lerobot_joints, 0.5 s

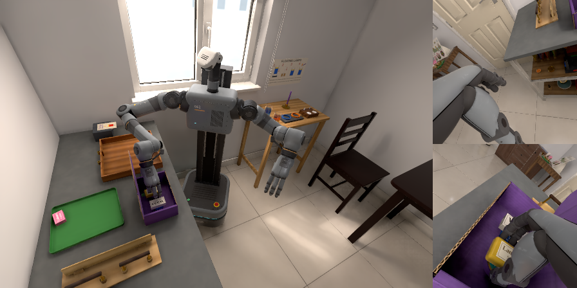R joints 20 71 -35 129 54 -55 23, 510 -192 39, -1 -1 -100, 82 57 -1, 53, tips 17 12 124, 27 82 125, 6 81 124, -13 40 66. L joints 2 61 21 130 72 -88 10, 481 359 202, 0 0 -100, -94 34 0, 96, tips 17 13 122, 29 -106 123, 6 -107 125, -18 -107 121. Torso joints 565. Base. Camera 1098 133 860, -78 -6 -62, -14 99 9
{"right_j1.pos": 19.7, "right_j2.pos": 71.1, "right_j3.pos": -35.3, "right_j4.pos": 128.9, "right_j5.pos": 53.8, "right_j6.pos": -54.9, "right_j7.pos": 23.1, "right_grip.pos": 55, "right_thumb_x.pos": 16.6, "right_thumb_y.pos": 11.7, "right_thumb_z.pos": 123.8, "right_index_x.pos": 26.7, "right_index_y.pos": 81.6, "right_index_z.pos": 124.8, "right_middle_x.pos": 5.6, "right_middle_y.pos": 81.3, "right_middle_z.pos": 124.4, "right_ring_x.pos": -13.1, "right_ring_y.pos": 40.0, "right_ring_z.pos": 66.1, "left_j1.pos": 1.7, "left_j2.pos": 60.9, "left_j3.pos": 21.2, "left_j4.pos": 129.9, "left_j5.pos": 72.2, "left_j6.pos": -88.4, "left_j7.pos": 9.7, "left_grip.pos": 100, "left_thumb_x.pos": 16.9, "left_thumb_y.pos": 12.7, "left_thumb_z.pos": 121.9, "left_index_x.pos": 29.1, "left_index_y.pos": -106.0, "left_index_z.pos": 123.5, "left_middle_x.pos": 5.6, "left_middle_y.pos": -107.0, "left_middle_z.pos": 124.6, "left_ring_x.pos": -18.0, "left_ring_y.pos": -107.0, "left_ring_z.pos": 121.0, "t1.pos": 565.3, "forward.pos": 0.0, "left.pos": 0.0, "turn_left.pos": 0.0}

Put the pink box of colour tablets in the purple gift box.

{"right_j1.pos": 25.6, "right_j2.pos": 77.7, "right_j3.pos": -25.3, "right_j4.pos": 134.0, "right_j5.pos": 67.9, "right_j6.pos": -61.6, "right_j7.pos": 23.8, "right_grip.pos": 54, "right_thumb_x.pos": 16.6, "right_thumb_y.pos": 12.7, "right_thumb_z.pos": 123.8, "right_index_x.pos": 26.7, "right_index_y.pos": 80.6, "right_index_z.pos": 124.8, "right_middle_x.pos": 5.6, "right_middle_y.pos": 81.2, "right_middle_z.pos": 124.4, "right_ring_x.pos": -13.2, "right_ring_y.pos": 40.0, "right_ring_z.pos": 66.3, "left_j1.pos": 1.7, "left_j2.pos": 60.9, "left_j3.pos": 21.2, "left_j4.pos": 130.0, "left_j5.pos": 72.2, "left_j6.pos": -88.4, "left_j7.pos": 9.7, "left_grip.pos": 100, "left_thumb_x.pos": 16.8, "left_thumb_y.pos": 12.6, "left_thumb_z.pos": 122.0, "left_index_x.pos": 29.1, "left_index_y.pos": -106.0, "left_index_z.pos": 123.5, "left_middle_x.pos": 5.6, "left_middle_y.pos": -106.9, "left_middle_z.pos": 124.6, "left_ring_x.pos": -18.0, "left_ring_y.pos": -107.0, "left_ring_z.pos": 121.0, "t1.pos": 565.3, "forward.pos": -0.1, "left.pos": 0.0, "turn_left.pos": 0.0}
